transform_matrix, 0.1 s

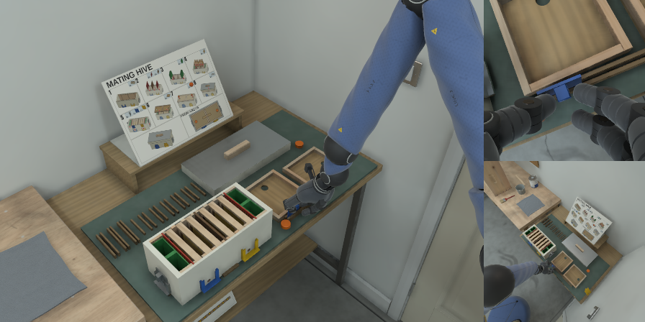R 168 -829 78, 6 -43 -90, -97 20 -15, 16, tips 0 -20 176, 15 19 178, -15 18 178. Base. Camera 818 -18 1189, -36 -65 -66, -87 49 -1
matrix: -0.244 -0.968 0.057 0.168 -0.882 0.197 -0.429 -0.829 0.404 -0.155 -0.902 0.078; gripper: 0.016; thumb: 0.000 -0.020 0.176; index: 0.015 0.019 0.178; middle: -0.015 0.018 0.178
base: 0.000 0.000 0.000

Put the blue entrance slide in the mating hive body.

matrix: -0.244 -0.968 0.057 0.169 -0.882 0.197 -0.429 -0.833 0.404 -0.155 -0.901 0.075; gripper: 0.017; middle: -0.015 0.019 0.178
